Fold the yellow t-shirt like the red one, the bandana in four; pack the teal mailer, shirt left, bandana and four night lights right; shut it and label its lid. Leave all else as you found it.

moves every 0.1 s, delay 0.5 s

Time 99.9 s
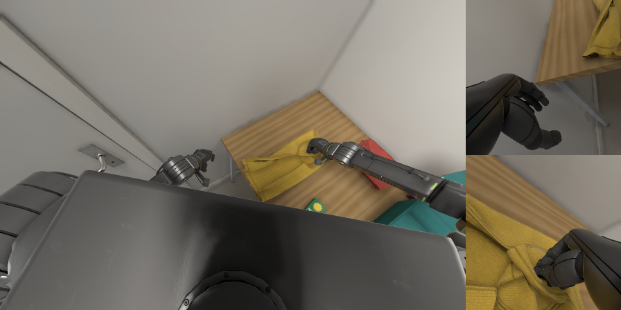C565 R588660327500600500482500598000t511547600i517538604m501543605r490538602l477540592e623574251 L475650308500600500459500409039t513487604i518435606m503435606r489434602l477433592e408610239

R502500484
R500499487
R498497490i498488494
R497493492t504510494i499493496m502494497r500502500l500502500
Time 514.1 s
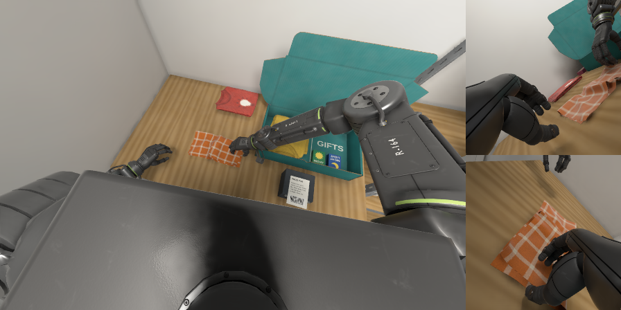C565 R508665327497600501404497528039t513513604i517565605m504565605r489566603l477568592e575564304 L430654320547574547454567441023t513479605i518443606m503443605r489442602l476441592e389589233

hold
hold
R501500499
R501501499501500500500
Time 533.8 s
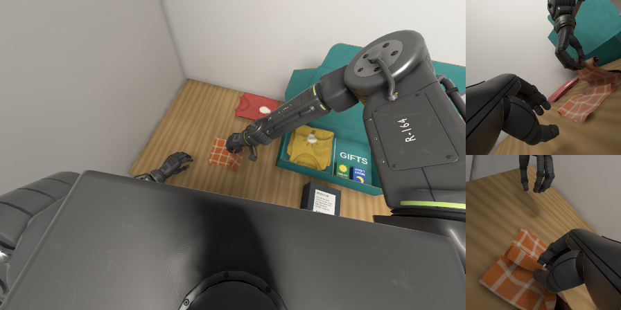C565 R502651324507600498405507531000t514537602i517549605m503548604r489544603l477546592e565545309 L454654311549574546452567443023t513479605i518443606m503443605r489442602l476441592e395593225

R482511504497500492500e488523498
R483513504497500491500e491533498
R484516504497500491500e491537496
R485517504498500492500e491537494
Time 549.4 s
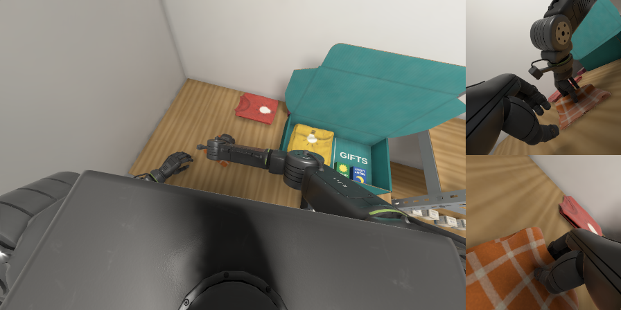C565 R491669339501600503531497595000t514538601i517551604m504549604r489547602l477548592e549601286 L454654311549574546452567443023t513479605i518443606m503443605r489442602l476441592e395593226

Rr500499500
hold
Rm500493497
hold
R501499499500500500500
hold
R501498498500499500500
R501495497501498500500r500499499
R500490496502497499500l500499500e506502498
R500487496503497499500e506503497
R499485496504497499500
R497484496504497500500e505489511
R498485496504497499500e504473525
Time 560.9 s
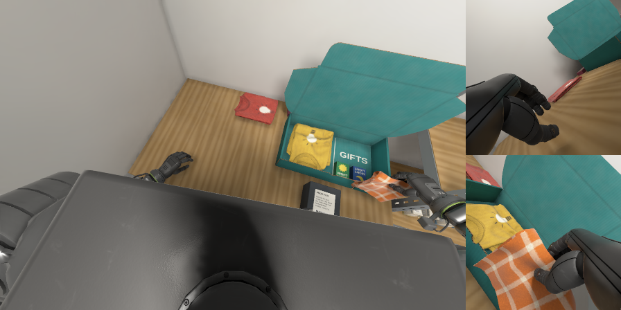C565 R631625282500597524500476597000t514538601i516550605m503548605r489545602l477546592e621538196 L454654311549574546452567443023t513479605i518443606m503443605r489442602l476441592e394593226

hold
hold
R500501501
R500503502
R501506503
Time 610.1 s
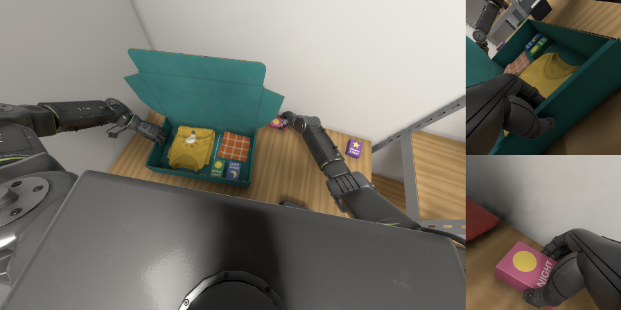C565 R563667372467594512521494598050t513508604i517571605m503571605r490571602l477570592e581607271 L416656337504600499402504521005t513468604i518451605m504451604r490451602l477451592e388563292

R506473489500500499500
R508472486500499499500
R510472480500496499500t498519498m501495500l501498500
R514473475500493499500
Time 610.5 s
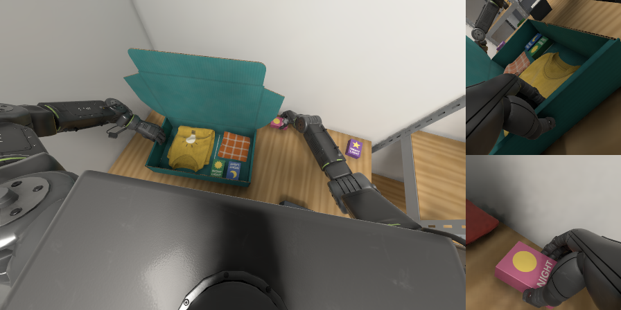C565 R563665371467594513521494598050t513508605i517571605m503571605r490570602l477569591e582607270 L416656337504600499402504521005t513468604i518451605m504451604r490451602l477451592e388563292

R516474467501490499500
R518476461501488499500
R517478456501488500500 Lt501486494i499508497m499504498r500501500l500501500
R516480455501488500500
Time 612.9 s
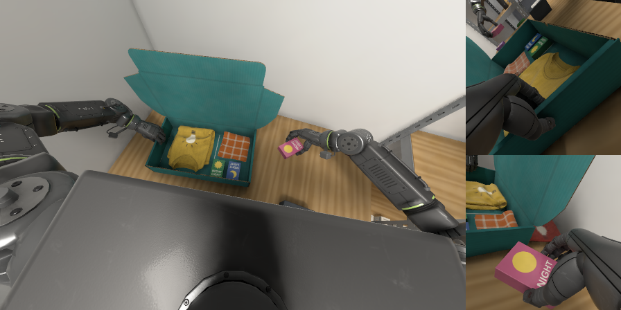C565 R560636322470595491449492586050t512508605i517571605m504571605r490570602l477569591e617591239 L416656337504600499402504521005t513468603i517451605m504451604r489452602l477452592e388563292

R473499488500485500500
R471499488500486500500
R467500490499487500500
R463500491499488500500
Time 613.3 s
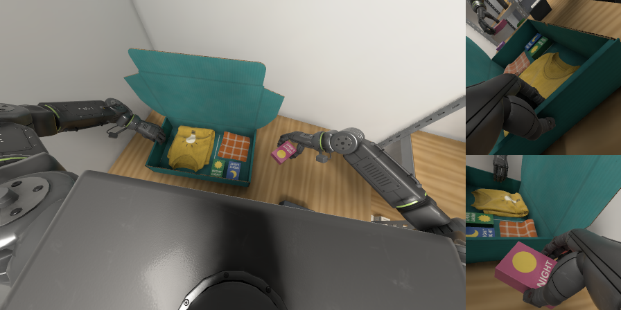C565 R552635317472595486437493577050t512508605i517571605m504571605r490570602l477569591e615592241 L416656338504600499402504521005t513468603i517451605m504451604r489452602l477452592e388563292

R458500493499488500500
R455500495499488501500
R452500497499488501500
R451502497499488500500
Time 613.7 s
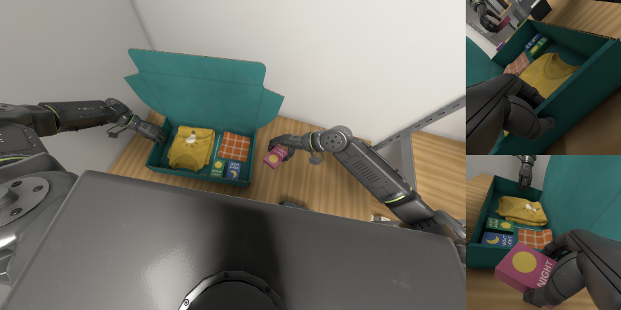C565 R542635313476595480423493563050t512508605i517571605m504571605r490570602l477569591e612595246 L416656337504600499402504521005t513468603i517451605m504451604r489452602l477452592e388563292

R450502498499488500500t499519497m500494499r501497500l502498501
R450502499499488500500
R450502500499488501500 Lt500487495m500504498l499501499
R452503500500488501500r500498500l501499500e465503531
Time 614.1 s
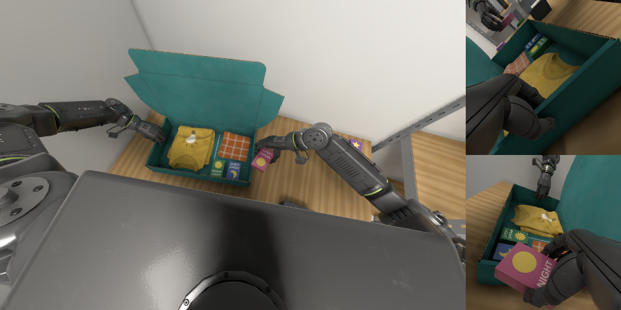C565 R529636310479595476415494552050t512508605i517571605m504571605r490570602l477569591e605600253 L416656337504600499402504521005t513468603i517451605m504451604r489452602l477452592e388563292

R455504500500489500500e469497532
R459505501500489500500e470495530
R465508501500490500500 Ll501502500
R471511501500492501500
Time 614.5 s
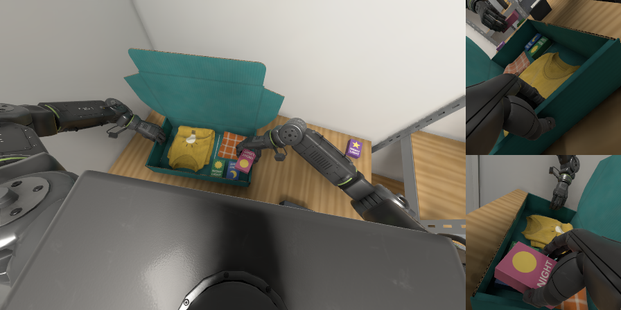C565 R512637310483594471408495539050t513508605i517571605m504571605r490570602l478570592e594605263 L416656337504600499402504521005t513468603i517451605m504451604r489452602l477452592e388563292

R478516500500494500500
R482520500500496500500
R487520500501497500500
R490517500
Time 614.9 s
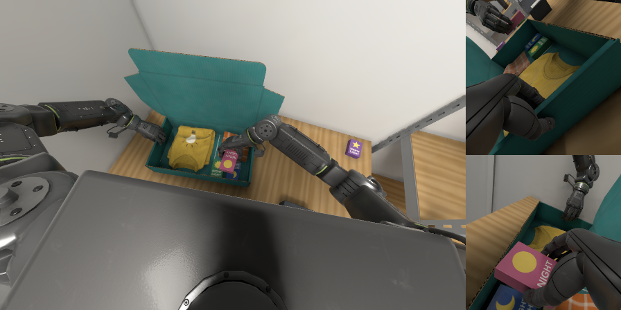C565 R497638310487594468404495526050t512508605i518571605m504570605r490571602l478570592e583605273 L416656337504600499402504521005t513468603i517451605m504451604r489452602l476452592e388563292

R493512500
R496508499500499500500t500519497i500492500l499499500
hold
R500501499
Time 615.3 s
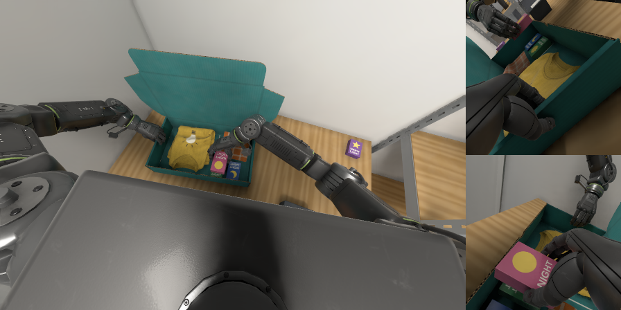C565 R488643310490594467402495518050t512508605i518571605m504570605r490571602l478570592e574606277 L416656337504600499402504521005t513468603i517451605m504451604r489452602l476452592e388563292

Rl501498500
hold
hold
R501500499
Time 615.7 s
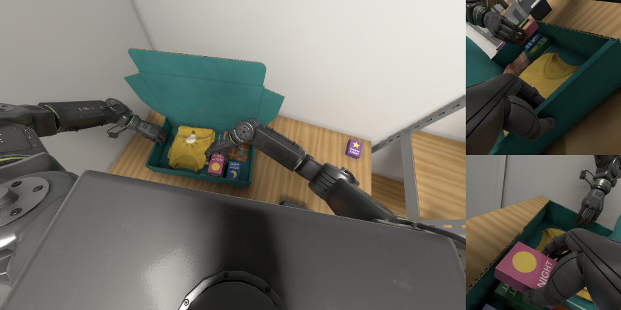C565 R485648311490594467401495516050t512508605i518571605m504571605r490571602l478570592e570607277 L416656337504600499402504521005t513468603i517451605m504451604r489452602l476452592e388563292

R501502500
R501505501
R501507502
R501510502
R501511502501500501500
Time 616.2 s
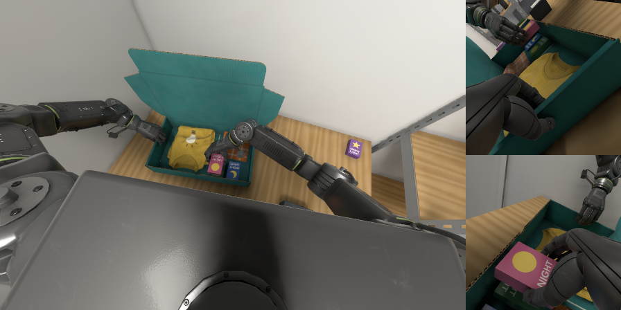C565 R485649311490594467401495516050t513508605i518571605m503571605r490571602l477570591e570607277 L416656337504600499402504521005t513468603i517451605m504451604r489452602l476452592e388563292

R502512502
R502512502
R502512501
R501512500 Li500507498l501502499
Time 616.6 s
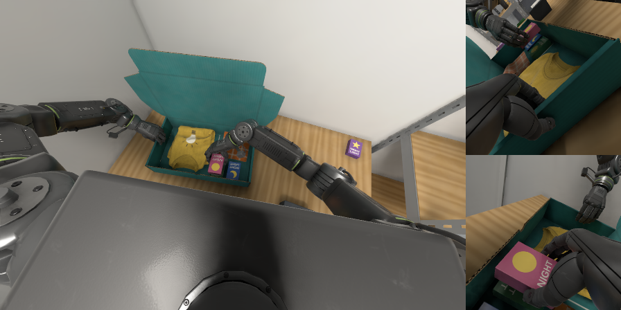C565 R485651312490594466401495516050t513508605i518571605m503571605r490571602l477570591e569607277 L416656337504600499402504521005t513468603i517451605m504451604r489452602l476452592e388563292

R500511499
R500510499
R501508499
R501505499
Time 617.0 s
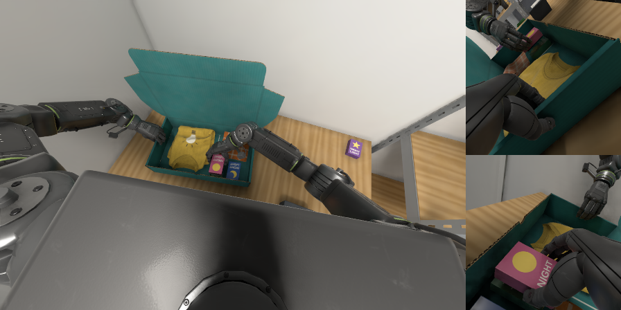C565 R485655313490594467401494515050t513508605i518571605m503571605r490571602l477570591e568608277 L416656337504600499402504521005t513468603i517451605m504451604r489452602l476452592e388563292

R501503499
hold
hold
hold
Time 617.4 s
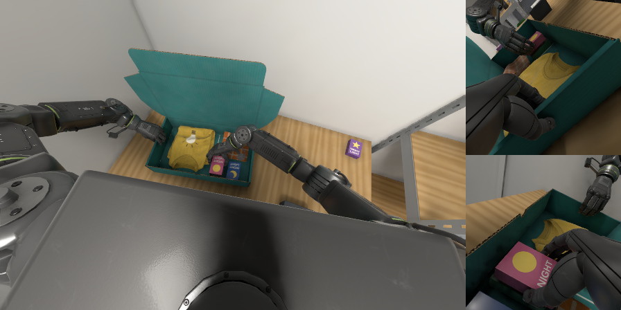C565 R485659313489594467401494515050t513508605i518571605m503571605r490571602l477570591e567608276 L416656337504600499402504521005t513468603i518451605m504451604r489452602l477453592e388563292

R501499498t500514499i500494500m500496499
R501499498499500500500t500505500i500498500m500498500r500499500l500499500
Rt500499500i500501500m500501500r500501500l500501500
Rt500499500r500502500
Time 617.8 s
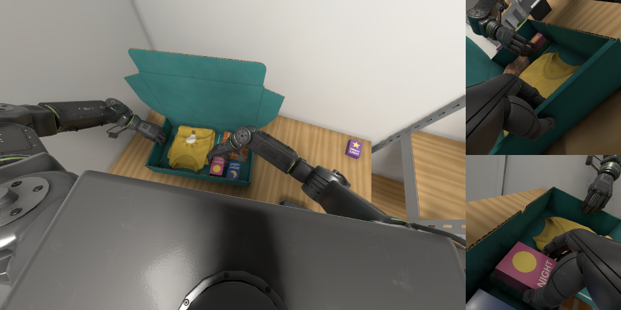C565 R485660313490594467401494515050t513508604i518571605m503571605r490571602l477570591e566609276 L416656337504600499402504521005t513468603i518451605m504451604r489452602l477453592e388563292

Rt500499500i500502500m500502500r500503500l500503500
Rt500498500i500503500m500503500r500503500
Rl500502500
Rt500496500i500503500m500503500r500503500l500503500
Rt500496500m500503500r500504500l501504499
Ri500502500r500503500
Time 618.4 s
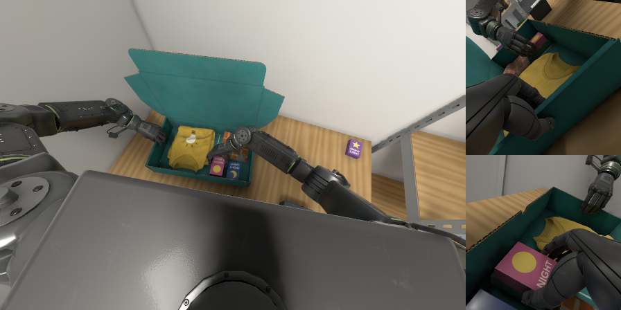C565 R485660313490594466401495516054t513506605i518572605m503572605r490572602l477571591e566609276 L416656337504600499402504521005t513468603i518451605m504451604r489452602l477453592e388563292

Rl500502500
R501498499i500502500m500502500r500501500
R501495499
R501491499t500499500i500502500m500502500r500502500l499503499
R501485499
R501481499l500502499
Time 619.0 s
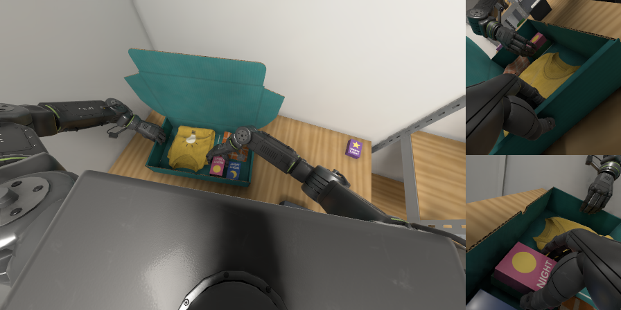C565 R485660313490594466401495516063t513501605i518577606m503577605r490578602l478577591e566609276 L416656337504600499402504521005t513468603i518451605m504451604r489452602l477453592e388563292

R501484499
R501490499
hold
hold
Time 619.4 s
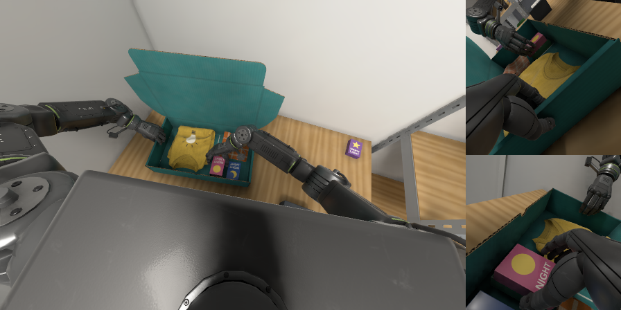C565 R485659313490594466401495515066t513500605i518579606m503579605r490579602l477579590e566608276 L416656337504600499402504521005t513468603i518451605m504451604r489452602l477453592e388563292

hold
R501497499501501500500
R502494500t500499500
R504488500502501500500
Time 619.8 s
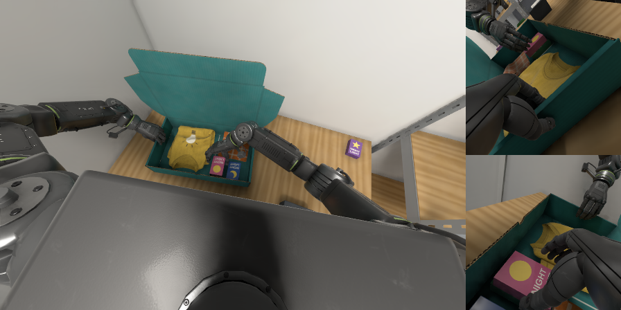C565 R485654313490594466401495516067t513500605i518579606m503579605r490580602l477580590e568607277 L416656337504600499402504521005t513468603i518451605m504451604r489452602l477453592e388563292

R507482500503502499500t500499500i500501500m500501500r500501500
R511475499504502499500
R514470499505503498500t500499500i500501500m500502500r500502500l500501500
R518471500505504498500m500501500r500501500
R522476501506505497500t500499500i500501500m500501500l500501499
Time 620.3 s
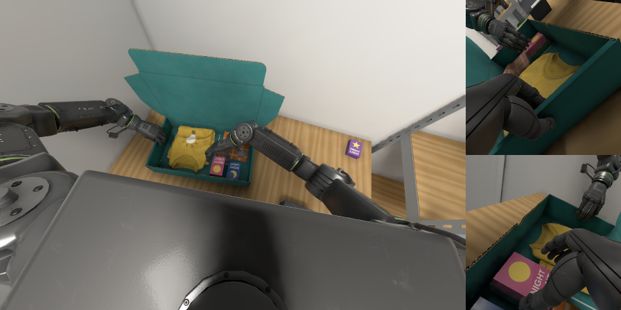C565 R485653313489594467401495516067t513499605i518579606m503579605r490580602l477580590e568607277 L416656337504600499402504521005t513468603i518451605m504451604r489452602l477453592e388563292

R528483502506506497500
R533488503506506496500r500501500
R539492503506506496500
R542494504505506496500m500501500l499503499
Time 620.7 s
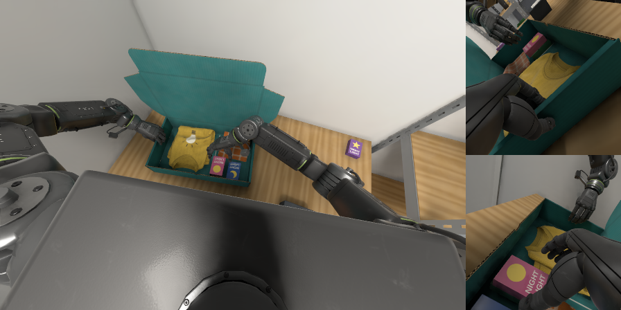C565 R489645313490596472402495519070t513498605i518580606m503581605r490581602l477581589e573606277 L416656337504600499402504521005t513468603i518451605m504451604r489452602l477453592e388563292

R546495505506506496500
R549496505506506496500t500499500
R552496506506506496500
R554497506505506496500i500501500l500501499
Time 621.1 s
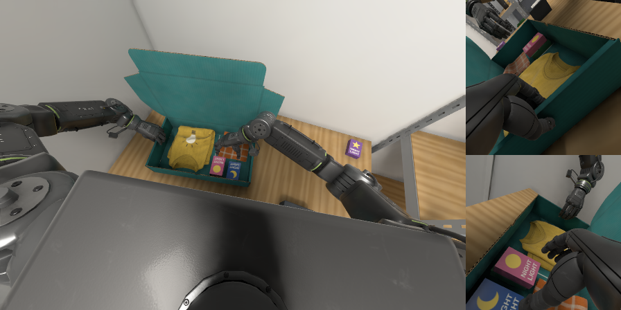C565 R498639315492598480403498525071t513497605i518581606m503581605r490582602l477579590e582604275 L416656337504600499402504521005t513469603i518451605m504451604r489452602l477453592e388563292

R554497507505506496500
R555498507506506496500r500501500
R555498508506507496500
R555498508506507496500m500501500
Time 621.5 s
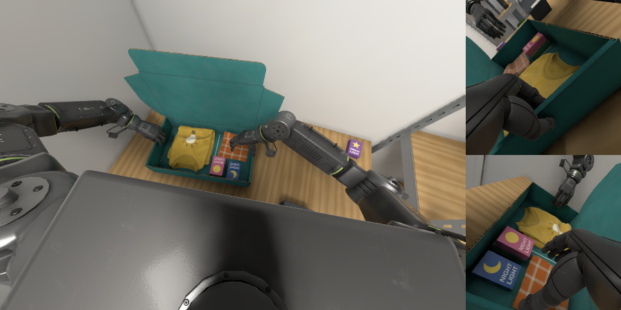C565 R513638317495599487405500532072t513497605i518581606m503582605r490582602l476582589e593601270 L416656337504600499402504521005t513469603i518451605m504451604r489452602l477453592e388563292

R554498509506507496500
R552499509506506496500
R550500510505505495500 Lm500503499l501502499
R549501511505504495500
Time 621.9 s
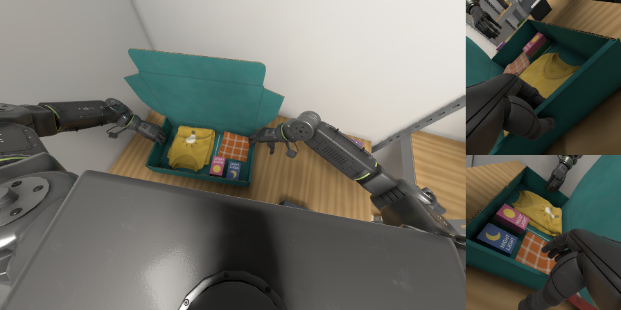C565 R531637320499600494408501539073t513496605i518582606m503582605r490583602l477580590e604596263 L416656337504600499402504521005t513469603i518451605m504451604r489452602l477453592e388563292

R548502514504504495500
R548504516504503495500
R547505517504503495500
R547506518505503495500
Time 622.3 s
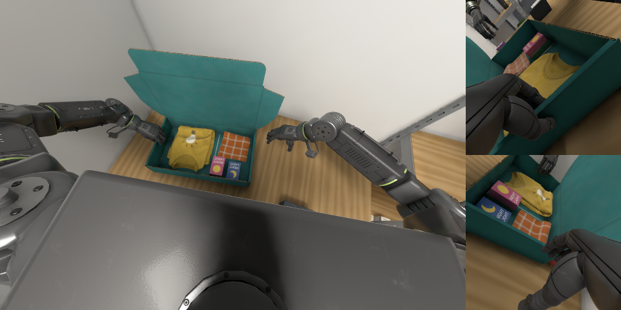C565 R549637324503600501411502546074t513496605i518582606m503583605r490583602l477580590e612591256 L416656337504600499402504521005t513469603i518451605m504451604r489452602l477453592e388563292

R547507518505503495500
R547508518505503495500
R547508517505503495500
R547509516504503495500
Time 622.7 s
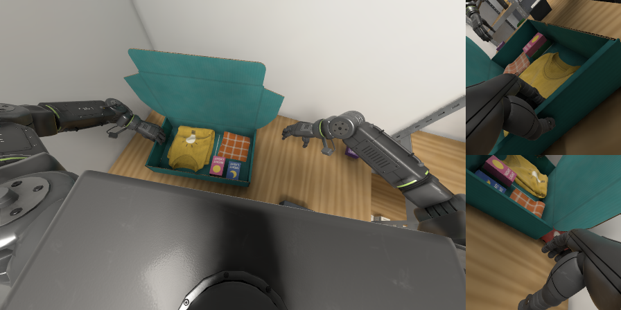C565 R565638329509600505413505550074t513496605i518582606m503583605r490583602l477580590e617586252 L416656337504600499402504521005t513469603i518451605m503451604r489452602l477453591e388563292

R547509514504503495500
R546509511505504495500
R546509507505504494500
R545510503505503494500e503496498
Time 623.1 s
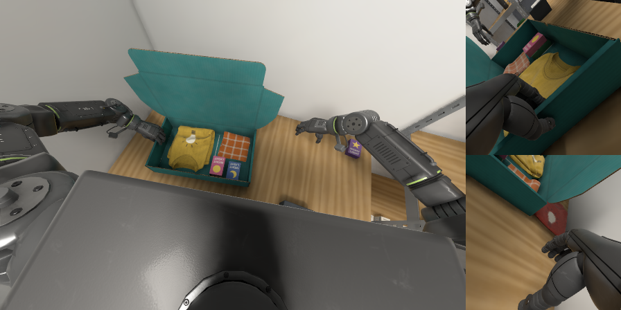C565 R581640336514599510415507553074t513496605i518582606m503583605r490583602l477580590e618584252 L416656337504600499402504521005t513469604i518451605m503451604r489452602l477453591e388563292

R545509500504502495500
R545509497504501496500
R546509495504501496500
R547510493505501496500
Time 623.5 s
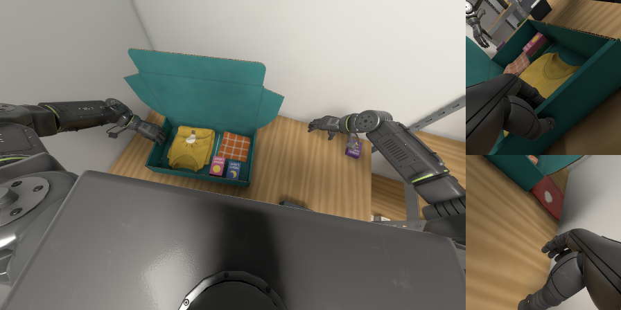C565 R596643341519597514418508556074t513496605i518582606m503583605r490583602l477580590e618584252 L416656337504600499402504521005t513469604i518451605m503451604r489452602l477453591e387563292

R547510492505501496500
R547511491505501497500
R547511490504501497500
R545511489504501497500
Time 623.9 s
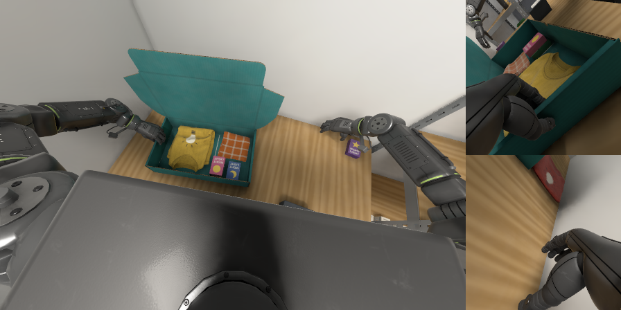C565 R611647342525595518420510559074t513496605i518582606m503583605r490583602l477580590e619582251 L416656337504600499402504521005t513469604i518451605m503451604r489452602l477453591e387563292

R541511489503501496500
R536509489503501497500
R529507490503500497500
R523506491
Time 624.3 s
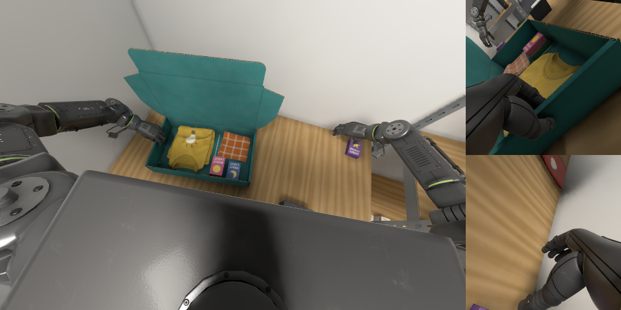C565 R627650340528593523421509560074t513496605i518582606m503583605r490583602l477580590e619583249 L416656337504600499402504521005t513469604i518451605m503451604r489452602l477453591e387563292

R516504493
R510503495501501499500
R505501497
hold
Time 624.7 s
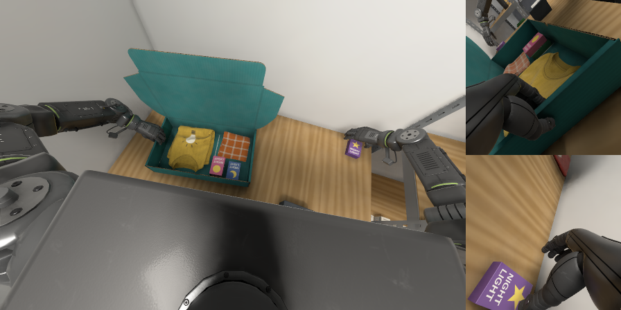C565 R641654336531591526421510561074t513496605i518582606m503583605r490583602l477580590e618585250 L416656337504600499402504521005t513469604i518451605m503451604r489452602l477453591e387563292

R501499499
hold
hold
hold
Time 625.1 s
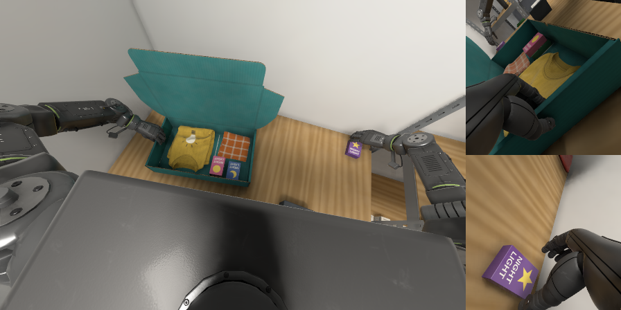C565 R646655335533590528422510561074t513496605i518582606m503583605r490583602l477580590e617585251 L416656337504600499402504521005t513469604i518451605m503451604r489452602l477453591e387563292

R500501499
R500503500
R501505500
R501506500
R501506500 Lm500503498l500501500
R501507500
R501507500
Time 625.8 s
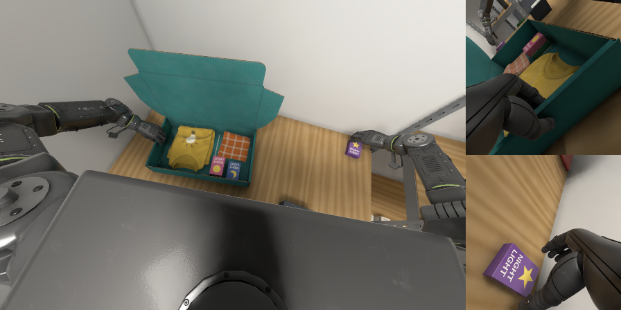C565 R647655335533590528422510562074t513496605i518582606m503583605r490583602l477580590e617586251 L416656337504600499402504521005t513469604i518451605m503451604r489452602l477453591e387563292

R501507500
R500506500
R500506499
R501507499500500499500
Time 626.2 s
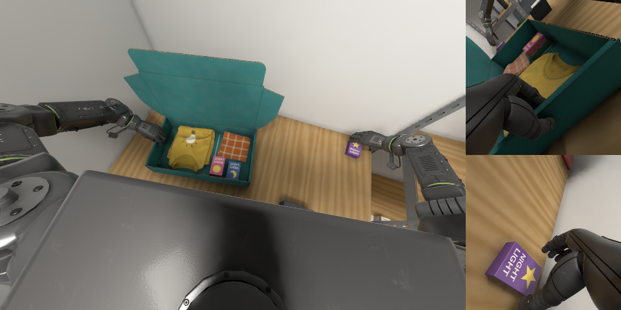C565 R647658335533590528422510562074t513496605i518582606m503583605r490583602l477580590e616587253 L416656337504600499402504521005t513469604i518451605m503451604r489452602l477452592e387563292

R501507499
R500507499t500501500r500499500l500502499
R500506499t500506501i500498500m500498500
R500506499t500501500i500501500m500499500
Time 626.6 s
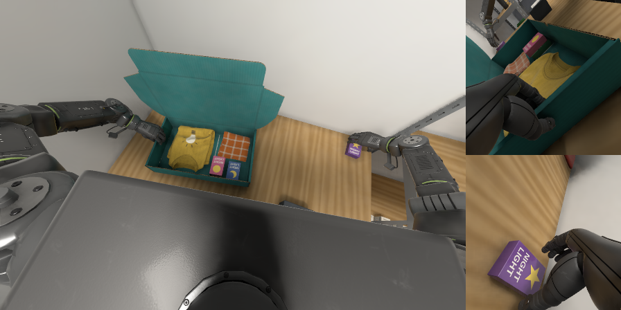C565 R647660335533590528422510562074t513496605i518582606m503583605r490583602l477580590e615588255 L416656337504600499402504521005t513469604i518451605m503451604r489452602l476452592e387563292

R500506499t500499500i500500499
R500507499
R500507499t500499500i499500500r500499500
R500507499i500499501m500499500
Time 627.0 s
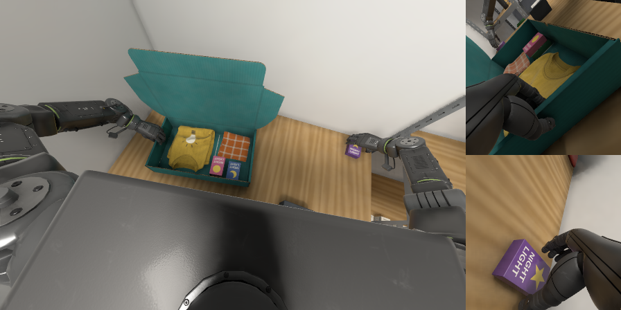C565 R647663335534590528422510561073t513497605i518582606m503583605r490582602l477580590e613589257 L416656337504600499402504521005t513469604i518451605m503451604r489452602l476452592e387563292

R499506499
R499504499i500499500 Lt501487496m500503499l501502499
hold
hold
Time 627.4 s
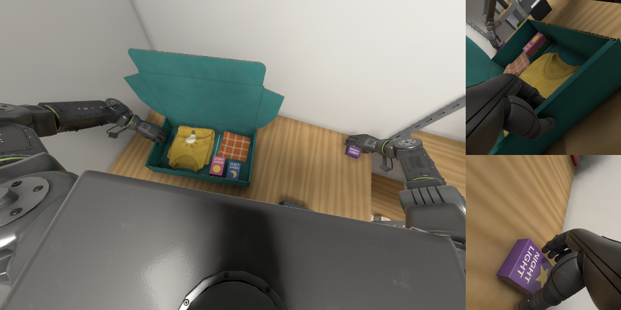C565 R648665335534590528422510562072t513497605i518581605m503582605r490582602l477580590e612589259 L416656337504600499402504521005t513469604i518451605m503451604r489452602l476452592e387563292

hold
R499499498499500500500t500502500i500497500m500497500r500498500l500496501
Rt500508500i500491500m500491500r500492500l500491502
R500498498t500511500i500488500m500488500r500489500l499489501
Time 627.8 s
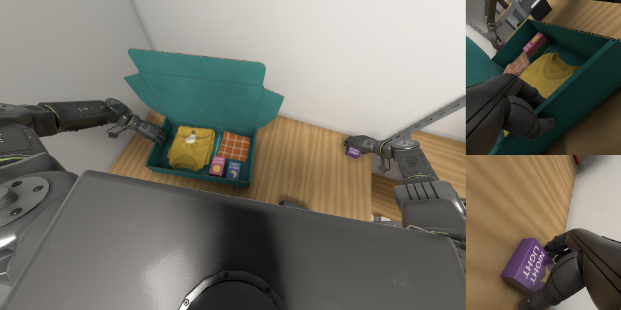C565 R648667336534590528422510562071t513498605i518581606m503581605r490581602l477580590e610590262 L416656337504600499402504521005t513469604i518451605m503451604r489452602l477453592e387563292

Rt500510500i500489500m500488500r500489500l499497500
Rt500498500i500496500m500500499r500496500l499500499
Rt499503500i500499500m500500499r500500499l500499499
Rt499512500i500498500m500499500
Rt500520499i500494500m500496500r500499500
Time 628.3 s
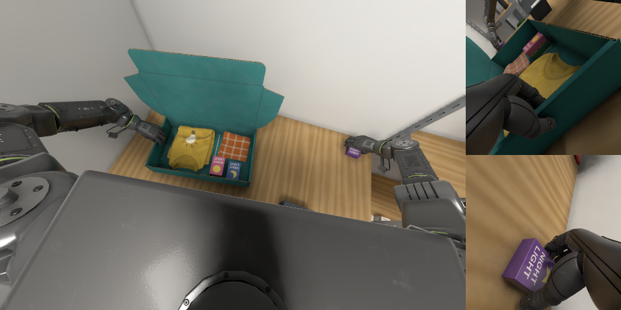C565 R647667335534590527422511561060t513503605i517575605m503575605r490576602l478572593e610590262 L416656337504600499402504521005t513469604i518451605m503451604r489452602l477453591e387563292

Ri500492499m500495499
R499497498t501517498i500490499m500493499r500497500l500499500
R499493498t500517498i500489499m500492499
R499488498
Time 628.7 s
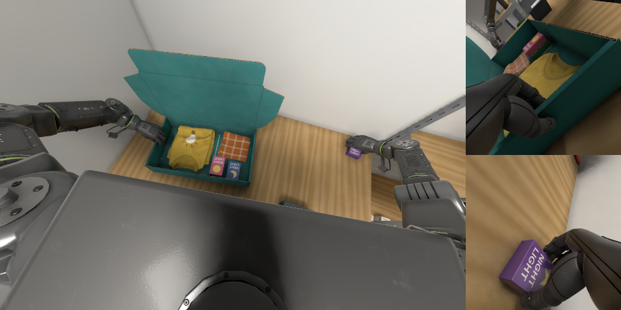C565 R648667335534590527422511561055t513503605i517570606m503571605r490572602l477568592e610590262 L416656337504600499402504521005t513469604i518451605m503451604r489452602l477453591e387563292

R499483498r500497500
R498478498
R497476497e515489481
R496475496e516487482
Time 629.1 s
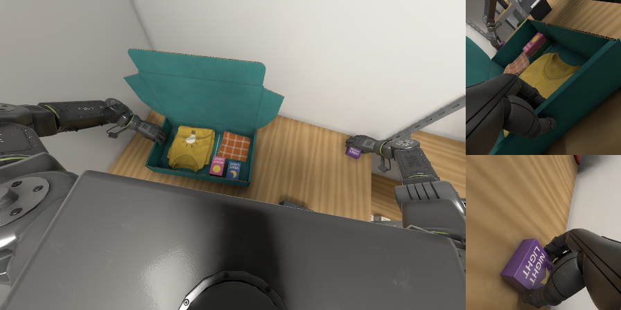C565 R648667335534590527422511562051t513507605i517570605m503571605r489572602l477567591e610590262 L416656337504600499402504521005t513469604i518451605m503451604r489452602l477453591e387563292

R491477497500499501500
R486479498500498501500
R476481500500497500500
R466482503500497500500
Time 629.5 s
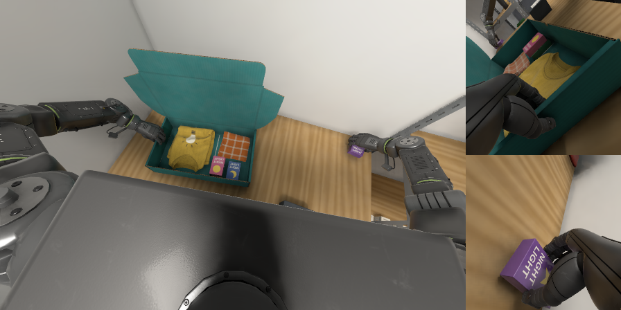C565 R647661335534590527422511562051t513507605i517569605m503571605r489572602l477567591e613589256 L416656337504600499402504521005t513469604i518451605m503451604r489452602l477453591e387563292

R453484505500497500500
R443485507501497501500
R437486508501497501500
R435487507501497501500 Lt500486494r500501500l500501500
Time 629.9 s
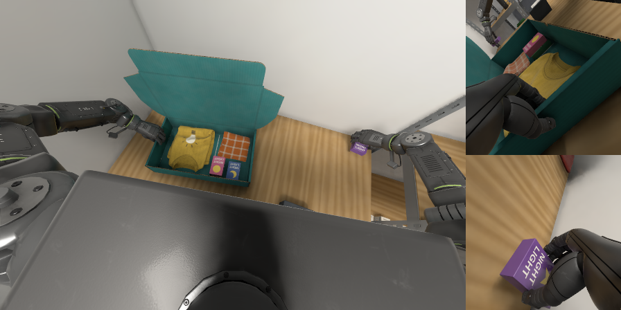C565 R644654335534590527421511561051t513507605i517569605m503571605r489572602l477567591e618585250 L416656337504600499402504521005t513469604i518451605m503451604r489452602l477453591e387563292

R437488505500497501500
R440488502500496501500
R444488498500496501500t498518498 Lt500487495r501503499l500502499
R446488494500496501500
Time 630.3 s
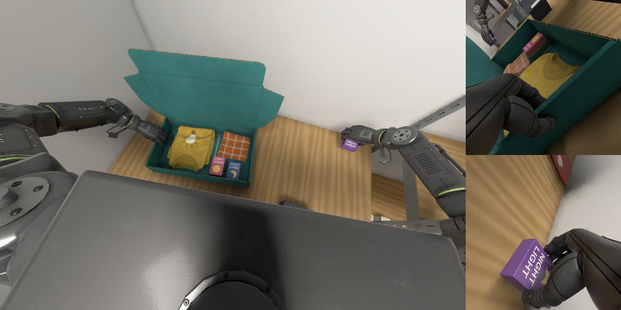C565 R628649337533590528419512558051t513507605i517569605m503571605r489571602l477567591e621581245 L416656337504600499402504521005t513469604i518451605m503451604r489452602l477453591e387563292

R447489491500496501500
R446489488500496500500
R446489485500496500500
R446489483500496500500
